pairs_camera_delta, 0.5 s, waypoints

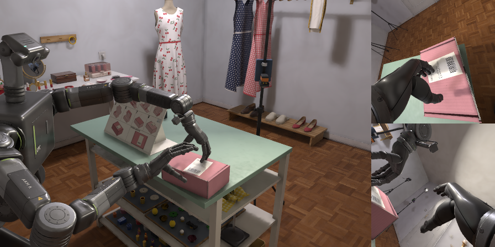R 11 142 1089, 94 28 21, 29 -96 -1, 96, tips 15 -12 123, 21 106 124, 4 106 126, -13 107 122, -28 105 102. L 31 135 1300, -23 87 43, -92 -34 19, 68, tips 15 -5 125, 21 -88 125, 4 -89 125, -13 -89 122, -28 -91 108. Base. Camera 1516, 0 -93 -37

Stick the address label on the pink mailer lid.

R: position x=+0 y=+0 z=+0 thumb thumb_x=+0 thumb_y=+0 thumb_z=+0 index index_x=+0 index_y=-1 index_z=+1 middle middle_x=+0 middle_y=+0 middle_z=+0 ring ring_x=+0 ring_y=+0 ring_z=+0 little little_x=+0 little_y=+0 little_z=+0 | L: position x=+0 y=+8 z=+3 rotation rx=+0.0 ry=+0.0 rz=-0.1 grip=+1 thumb thumb_x=+0 thumb_y=+1 thumb_z=+0 index index_x=+0 index_y=+0 index_z=+0 middle middle_x=+0 middle_y=+0 middle_z=+0 ring ring_x=+0 ring_y=+0 ring_z=+0 | base forward=+0 left=+0 turn_left=+0.0
